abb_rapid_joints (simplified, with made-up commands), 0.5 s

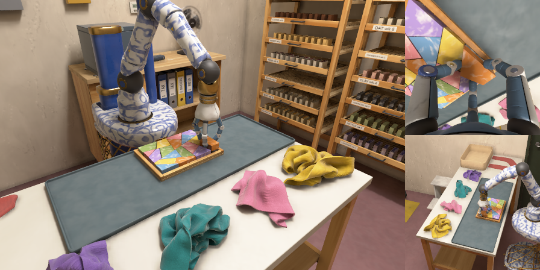R joints -27 22 -14 111 5 48 -3, 464 103 58, -1 -2 -100, 97 23 -1, 46, tips 0 -31 146, 27 16 146, -27 17 146. Torso joints 495. Base. Camera 1124 -415 531, -70 53 -48, 60 80 -1
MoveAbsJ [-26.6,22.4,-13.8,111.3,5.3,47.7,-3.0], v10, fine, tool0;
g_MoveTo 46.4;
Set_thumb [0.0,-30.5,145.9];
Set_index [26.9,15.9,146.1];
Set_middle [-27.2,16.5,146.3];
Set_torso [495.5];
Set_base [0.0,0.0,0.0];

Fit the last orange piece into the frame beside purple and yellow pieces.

MoveAbsJ [-26.4,23.1,-13.6,111.6,5.5,46.7,-3.2], v20, fine, tool0;
g_MoveTo 31.4;
Set_thumb [0.0,-28.0,144.9];
Set_index [21.9,13.9,144.6];
Set_middle [-22.2,14.6,144.8];
Set_base [-0.1,-0.1,0.0];
